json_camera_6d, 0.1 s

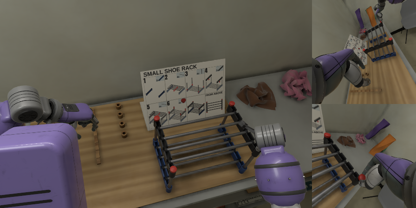R 390 155 842, -1 63 78, 79 -47 39, 9, tips 15 30 124, 15 62 126, 7 45 63, -10 43 56. L -223 89 728, -3 63 77, -82 43 -38, 22, tips 15 -21 124, 15 -73 126, 6 -43 74, -10 -41 66. Base. Camera 982, 3 -63 -77
{"right": {"position": [0.390, 0.155, 0.842], "rotation": [-0.615, -0.619, 0.489, 0.789, -0.473, 0.393], "gripper": 0.009, "thumb": [0.015, 0.030, 0.124], "index": [0.015, 0.062, 0.126], "middle": [0.007, 0.045, 0.063], "ring": [-0.010, 0.043, 0.056]}, "left": {"position": [-0.223, 0.089, 0.728], "rotation": [0.575, 0.643, -0.505, -0.818, 0.430, -0.383], "gripper": 0.022, "thumb": [0.015, -0.021, 0.124], "index": [0.015, -0.073, 0.126], "middle": [0.006, -0.043, 0.074], "ring": [-0.010, -0.041, 0.066]}, "base": [0.000, 0.000, 0.000]}

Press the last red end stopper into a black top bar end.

{"right": {"position": [0.390, 0.156, 0.845], "rotation": [-0.615, -0.617, 0.491, 0.789, -0.468, 0.399], "gripper": 0.000, "thumb": [0.016, 0.043, 0.121], "index": [0.017, 0.048, 0.121], "middle": [0.006, 0.045, 0.063], "ring": [-0.010, 0.043, 0.056]}, "left": {"position": [-0.223, 0.089, 0.728], "rotation": [0.575, 0.643, -0.505, -0.818, 0.430, -0.383], "gripper": 0.022, "thumb": [0.015, -0.021, 0.124], "index": [0.015, -0.072, 0.126], "middle": [0.006, -0.044, 0.075], "ring": [-0.010, -0.041, 0.066]}, "base": [0.000, 0.000, 0.000]}
